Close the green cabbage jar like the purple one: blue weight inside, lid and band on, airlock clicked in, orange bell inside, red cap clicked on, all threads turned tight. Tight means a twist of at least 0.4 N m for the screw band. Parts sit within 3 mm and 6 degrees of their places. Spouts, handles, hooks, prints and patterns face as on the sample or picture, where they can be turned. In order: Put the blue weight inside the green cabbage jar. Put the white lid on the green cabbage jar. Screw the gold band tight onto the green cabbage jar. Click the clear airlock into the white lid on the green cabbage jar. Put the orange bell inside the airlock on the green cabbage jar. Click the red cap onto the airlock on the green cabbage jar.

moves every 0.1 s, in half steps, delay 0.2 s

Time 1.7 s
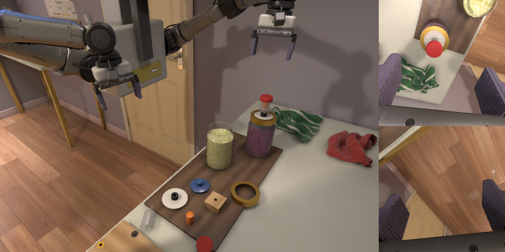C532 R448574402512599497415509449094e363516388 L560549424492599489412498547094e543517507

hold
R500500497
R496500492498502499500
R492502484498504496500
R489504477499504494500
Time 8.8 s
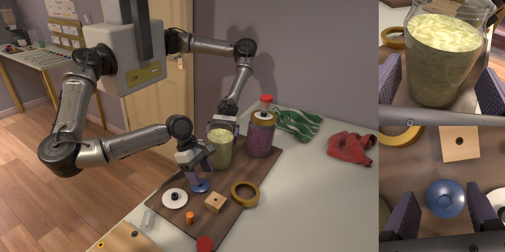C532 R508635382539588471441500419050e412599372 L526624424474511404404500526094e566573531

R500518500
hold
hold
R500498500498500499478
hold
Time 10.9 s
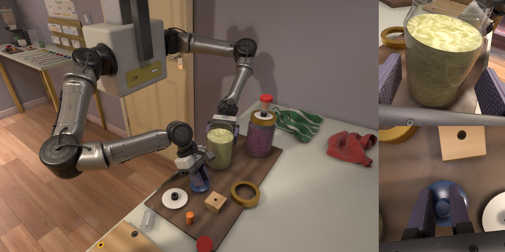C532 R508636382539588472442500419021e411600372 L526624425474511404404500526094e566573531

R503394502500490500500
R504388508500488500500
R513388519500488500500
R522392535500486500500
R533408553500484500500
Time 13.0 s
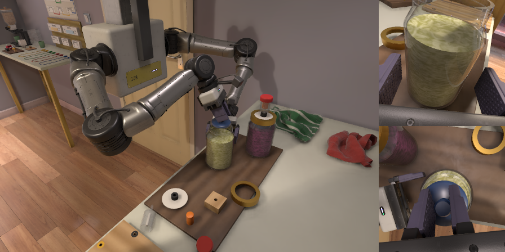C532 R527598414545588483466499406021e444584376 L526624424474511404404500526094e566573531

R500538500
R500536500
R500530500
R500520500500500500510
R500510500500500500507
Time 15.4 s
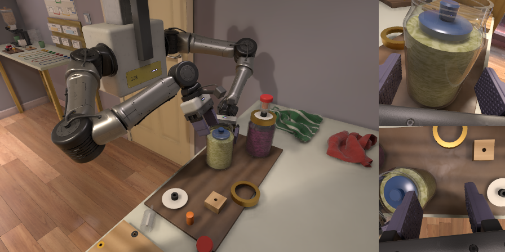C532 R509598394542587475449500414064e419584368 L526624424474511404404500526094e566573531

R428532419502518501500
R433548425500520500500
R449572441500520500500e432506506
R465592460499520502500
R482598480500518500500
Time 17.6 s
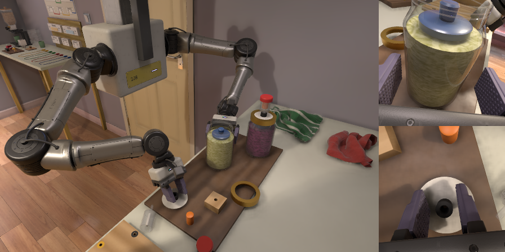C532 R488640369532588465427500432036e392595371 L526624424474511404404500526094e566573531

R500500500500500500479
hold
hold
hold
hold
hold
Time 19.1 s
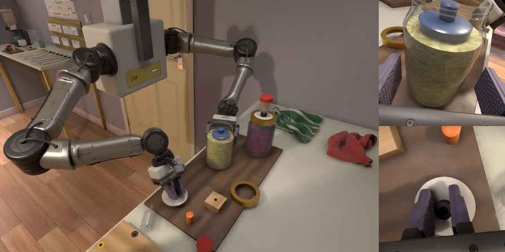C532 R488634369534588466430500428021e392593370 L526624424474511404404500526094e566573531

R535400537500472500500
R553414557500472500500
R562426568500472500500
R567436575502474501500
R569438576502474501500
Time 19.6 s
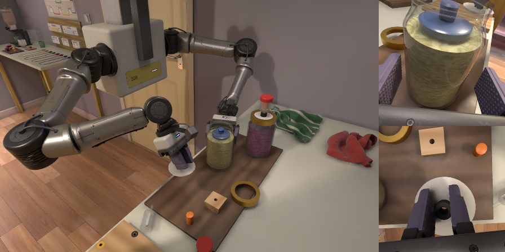C532 R498610380541588475449499414021e403586367 L526624424474511404404500526094e566573531

R570440577500474500500
R570440577500474500500
R568440578500476500500
R567442575501476498500e594466520
R562454571501476498500
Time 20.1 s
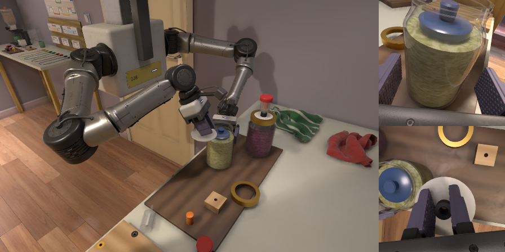C532 R516594400545588485470499405021e428582370 L526624424474511404404500526094e566573531

R553472560500480500500
R538508544500486500500
R521542525500492500500
R509552511
R502538504
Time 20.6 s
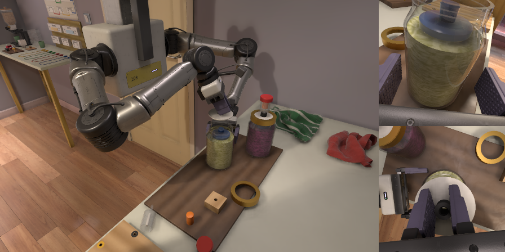C532 R528592414546588493485500401021e443580375 L526624424474511404404500526094e566573531

R500520500
hold
hold
hold
R500508500
R500516500
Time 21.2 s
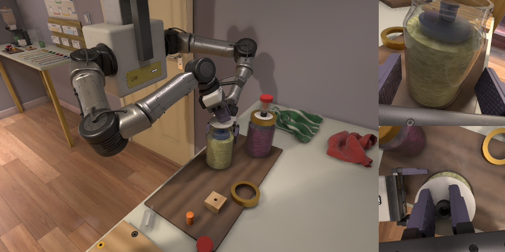C532 R528597414547588493486500401021e442583375 L526624424474511404404500526094e566573531

R498520499
R498518499
R500516500
R502512501500500500510
R502508501500500500509
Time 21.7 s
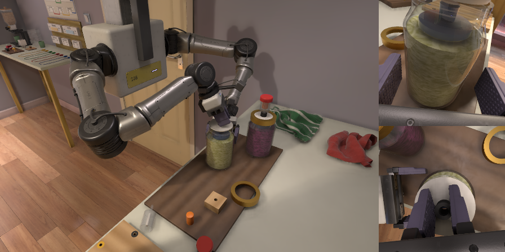C532 R528601414547588493486500401021e441585375 L526624424474511404404500526094e566573531

R500504500
hold
hold
R500502500
hold
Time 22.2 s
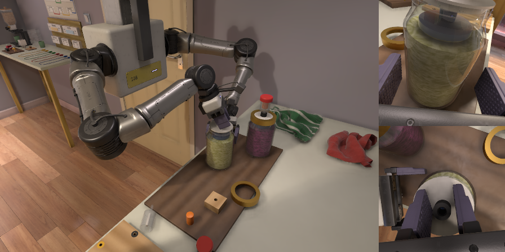C532 R528602414547588493486500401030e441586375 L526624424474511404404500526094e566573531

hold
R500490500
R500478500500498500500
R500470500499494502500
R500468500498488503500
R502464497495478507500
R504462488494470508540
R509470474493466510540
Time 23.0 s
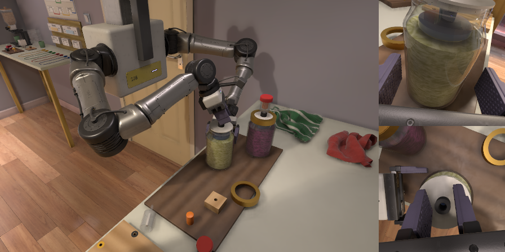C532 R528596414546589495492498400030e442581375 L526624424474511404404500526094e566573531

R512486462493464510540
R518502451492462511540
R522514442492462511540
R522518437491462509540
R522522437491462509532
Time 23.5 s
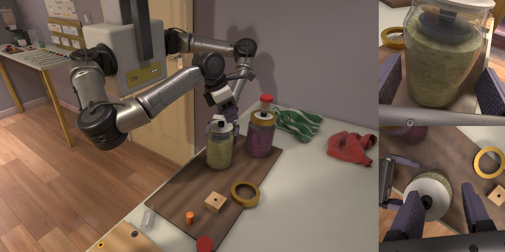C532 R531592405537593502524493403057e443576374 L526624424474511404404500526094e566573531

R520522441490464510500
R519524442492464511500
R518526447493462510500
R516530450491462509500
R514534456490462510500
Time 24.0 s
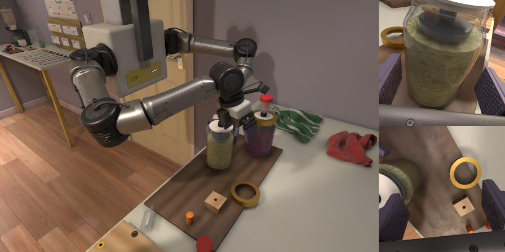C532 R537598390527596507555490417094e447575376 L526624424474511404404500526094e566573531

R512538462490462510500
R512544466490462510500
R509548470491464509500
R506552477493464510500
R504554481492464511500
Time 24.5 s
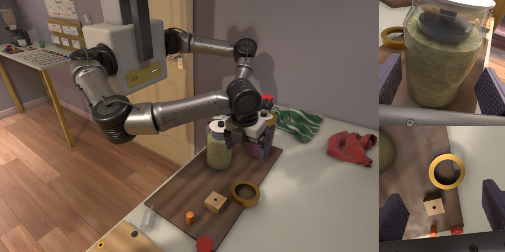C532 R540608379516599506581491442094e453575380 L526624424474511404404500526094e566573531

R503560485490462510500
R501562491490462510500
R499564494493464510500
R500562497493468510500
R498554499495476507500
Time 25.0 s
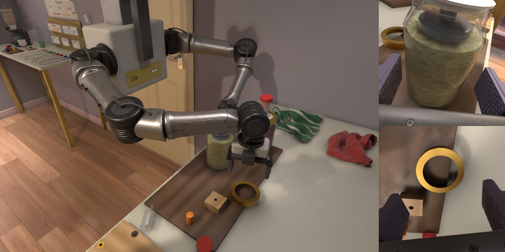C532 R541623375505600503596496472094e458579384 L526624424474511404404500526094e566573531

R500544500495484504500
R500538500
R500532500
R498518499
R500506500
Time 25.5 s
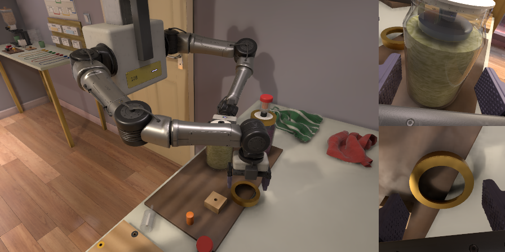C532 R541636375500600499599500488094e460584386 L526624424474511404404500526094e566573531

hold
hold
R500508500
R500518497
R500526497
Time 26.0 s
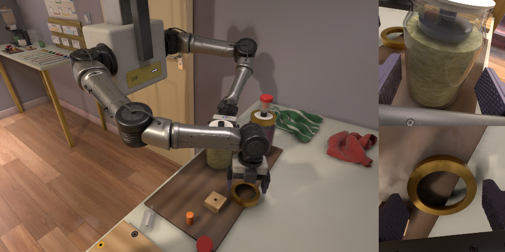C532 R541638375500600499599500488094e460584387 L526624424474511404404500526094e566573531

R500528500
R500526500
R500520500
R500510500
R502504501
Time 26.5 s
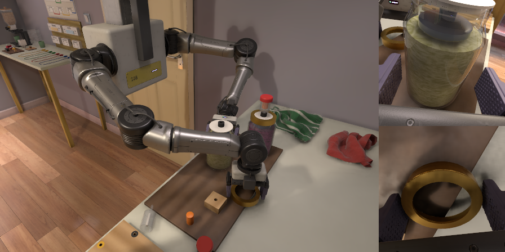C532 R541644374500600499599500488094e461587388 L526624424474511404404500526094e566573531

hold
R500500500500500500483
hold
hold
hold
hold
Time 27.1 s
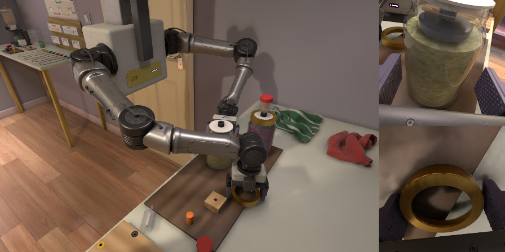C532 R541644375500600499599500488093e461588388 L526624424474511404404500526094e566573531

hold
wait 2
R500486500500496500500 L500500493
R500468500500492500500 L499502484
R501438498500484500500 L498502482
R500414500500476500500 L497500483
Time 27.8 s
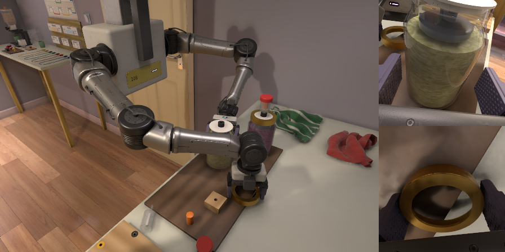C532 R541642375500600499600500491089e461586387 L526624423474511404404500526094e565573530

R498396506500470500500 L500500490
R494390515500466500500 L501500496
R488392531502462501500
R480400545502462501500
R474412565500462500500
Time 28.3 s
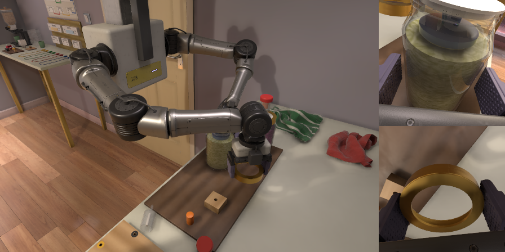C532 R540616378501600499598499518089e458574383 L526624421474511404404500526094e565574528

R468424580500462500500
R464440592502464501500
R462450598502466501500
R462460598499468502500e492470494
R464468592499470502500e497468500
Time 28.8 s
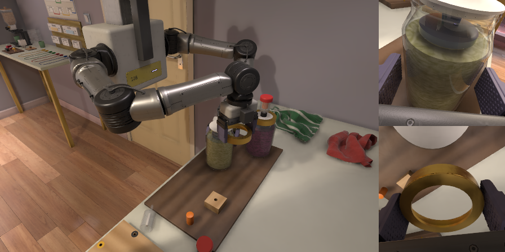C532 R531597398501600499587499549089e453566379 L526624421474511404404500526094e565574528

R471492572502476501500
R480518552502484501500
R490532527
R497532510502498501500
R499522502
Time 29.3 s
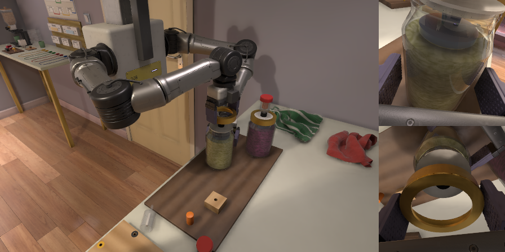C532 R525596415501600499577500564089e453564379 L526624421474511404404500526094e565574528

hold
hold
hold
R500508500
R500516500
R500524503
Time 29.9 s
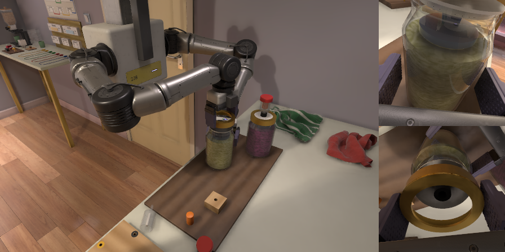C532 R525600415500600500577500564089e453566379 L526624421474511404404500526094e565574528

R500526503
R502524501
R500520500
R500516500 L500500497
R499516502501504498500 L500500497
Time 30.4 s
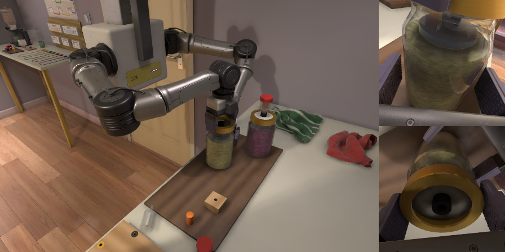C532 R525605415500600499577500564089e452569379 L526624421474511404404500526094e565574528

R499510502500524500500 L498500496
R499508502500552500500 L498500496
R499508502500582500500
R499508502500604500500
R499508502500614500500
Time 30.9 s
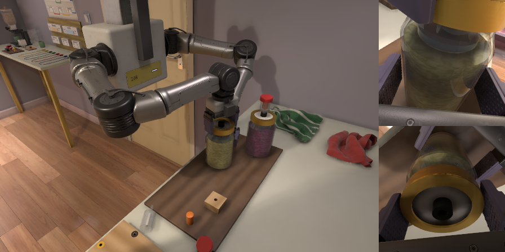C532 R525607415500600499594500535089e452570379 L526624420474511404404500526094e564574527

R499508502500616500500
R499508502500618500500
R497508500500618500500
R497508500500618500500
R497508500500616500500
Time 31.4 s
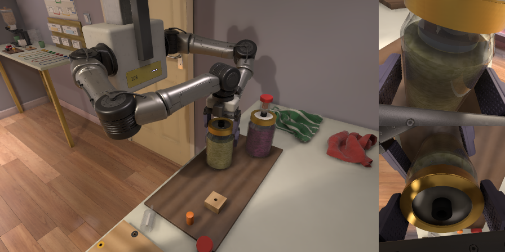C532 R525607415500600499578500438089e453572379 L526624420474511404404500526094e564574527

R497506500500618500500
R496506502500618500500
R496506502500616500500
R498506503500616500500
R498506503500618500500
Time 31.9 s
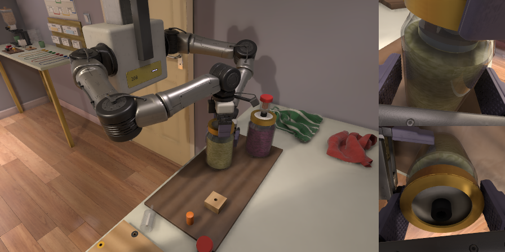C532 R525607415500600500487500401089e453574379 L526624420474511404404500526094e564574527

R498506503500618500500
R498506503500616500500e495494497
R498506503500616500500e498480496
R498504503500616500500
R499504504500618500500 L500502500
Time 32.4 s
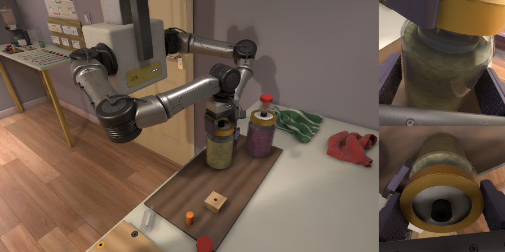C532 R525607415500600500408500462089e452573379 L526624420474511404404500526094e564574527

R499504504500618500500
R499504504500614500500
R499504504500592500500
R499504504500564500510
R499504504500534500500
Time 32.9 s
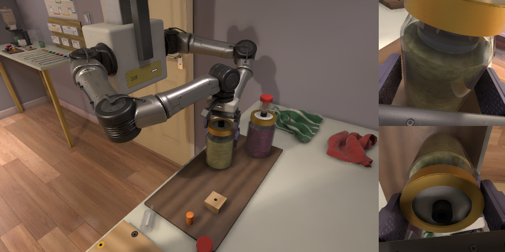C532 R525607415500600500417500555089e452575379 L526624419474511404404500527094e564574527

R499504504500514500500
hold
hold
hold
R501498498500484500500
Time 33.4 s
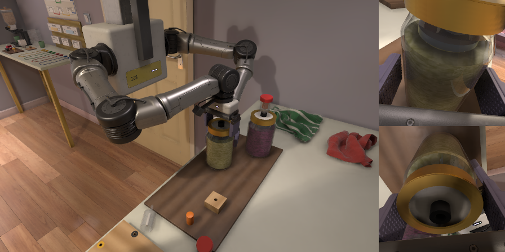C532 R524608415500600500426500568094e452575379 L526624420474511404404500526094e564574527

R501498498500464500500
R501500498500438500500
R500500500500416500500
R500500500500402500500
R500500500500396500500
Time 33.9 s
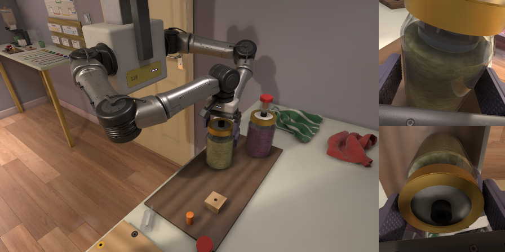C532 R525608415500600500406500533094e452574379 L526624420474511404404500526094e564574527

R501500498500392500500
R500500500500392500500
R500500500500390500500
R500500500500392500500
R500500500500392500500
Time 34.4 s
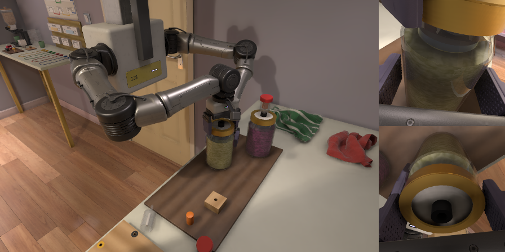C532 R525608415500600500419500441094e452573379 L526624420474511404404500526094e564574527

R500500500500392500500
R500500500500392500500
R500500500500390500500
R500500500500390500500
R500500500500392500500
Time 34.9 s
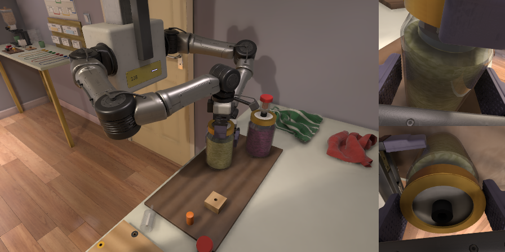C532 R525608415499600500503500400094e452571379 L526624420474511404404500526094e564574527

R500500500500392500500
R500500500500392500500
R501500498500390500500
R501500498500390500500
R500500500500392500500
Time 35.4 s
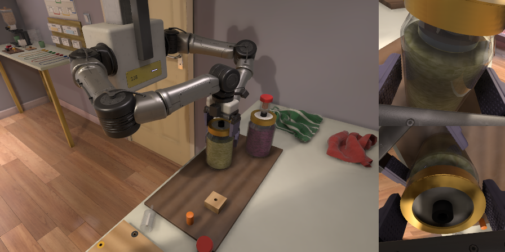C532 R525608415500600499585500447094e452570379 L526624420474511404404500526094e564574527

R500500500500392500500
R500500500500392500500
R500500500500392500500
R500500500500392500500
R500500500500390500500
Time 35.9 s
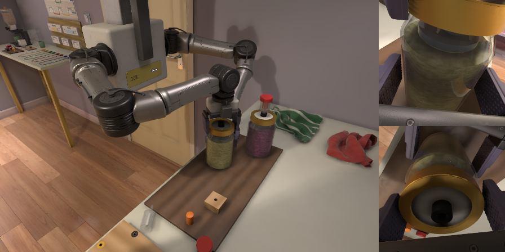C532 R525608415501600500592500540094e452569378 L526624420474511404404500526094e564574527

R500500500500392500500
R500500500500396500500
R500500500499414502500
R500500500499436502500
R500500500500466500500
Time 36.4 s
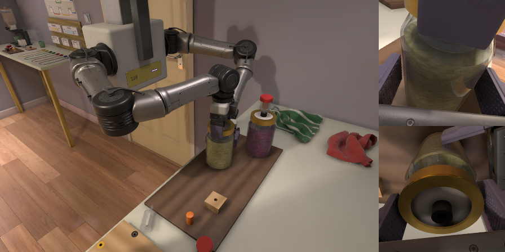C532 R525608415501600500524500597094e452569378 L526624420474511404404500526094e564574527

R500500500500488500500
hold
R500500500500500500484
hold
hold
hold
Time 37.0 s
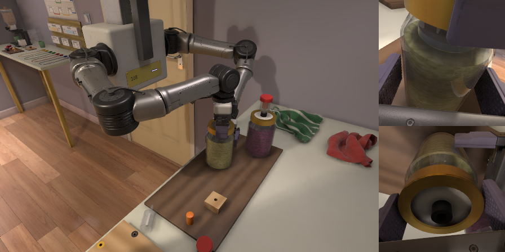C532 R525608415500600500508500600094e452568378 L526624420474511404404500526094e564574527

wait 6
R500500503
hold
hold
R498506503500516500500 L498500499
R498512503500536500500
R498514503500566500500
